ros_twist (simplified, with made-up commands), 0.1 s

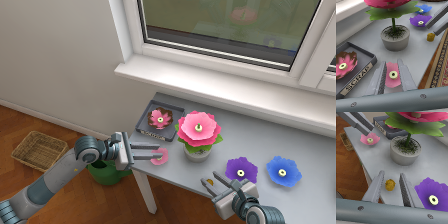R 428 -344 53, 65 45 -61, 57 -82 0, 40. L 521 -148 60, 32 -78 -54, -92 -38 0, 28. Camera 87 -276 847, 62 10 -78, 9 -99 -6

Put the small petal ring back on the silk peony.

right_twist: {linear: {x: 0.000, y: 0.000, z: 0.000}, angular: {x: 0.00, y: 0.00, z: 0.00}}
right_gripper: {position: 0.040}
left_twist: {linear: {x: 0.005, y: 0.004, z: -0.066}, angular: {x: 0.00, y: 0.00, z: 0.00}}
left_gripper: {position: 0.028}
